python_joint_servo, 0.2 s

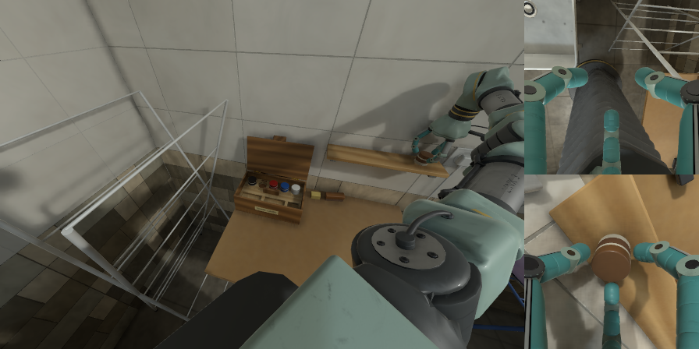R joints 64 101 -56 40 -131 114 17, 131 -857 344, 5 -10 -99, 41 91 -7, 50, tips 0 -33 147, 29 17 146, -29 17 147. L joints 146 65 -102 128 -103 123 2, 331 298 516, 26 0 -97, 91 -34 24, 55, tips 0 35 147, 30 -18 147, -31 -18 147. Torso joints 496. Base. Head -38 42. Camera 89 -54 718, 58 -46 -67, -61 -79 0
right.servo_j([1.112, 1.767, -0.969, 0.703, -2.294, 1.986, 0.291])
right.gripper.move(0.050)
right.move_thumb(0.000, -0.033, 0.147)
right.move_index(0.029, 0.017, 0.146)
right.move_middle(-0.029, 0.017, 0.147)
left.servo_j([2.551, 1.127, -1.774, 2.240, -1.800, 2.151, 0.029])
left.gripper.move(0.055)
left.move_thumb(0.000, 0.035, 0.147)
left.move_index(0.030, -0.018, 0.147)
left.move_middle(-0.031, -0.018, 0.147)
torso.move(0.496)
base.move(0.000, 0.000, 0.000)
head.move(-0.662, 0.735)

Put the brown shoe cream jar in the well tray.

right.servo_j([1.126, 1.769, -0.993, 0.709, -2.278, 1.973, 0.300])
right.move_thumb(0.000, -0.033, 0.146)
right.move_index(0.028, 0.016, 0.146)
right.move_middle(-0.029, 0.016, 0.147)
